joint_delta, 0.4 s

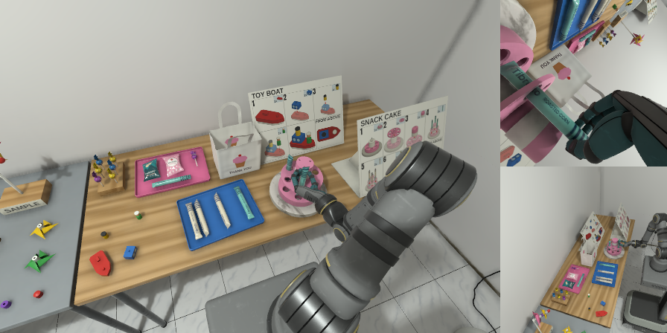R joints 69 41 13 135 -70 -79 -88, 423 -193 184, 90 -44 -1, 44 90 0, 16, tips 13 25 104, 18 53 106, 3 54 105. Torso joints 564. Base. Camera 13 132 775, 63 -22 -75, -33 -94 0

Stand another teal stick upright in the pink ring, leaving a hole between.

R498509499498500499493485t500504499i500497499m500498499 B500500500
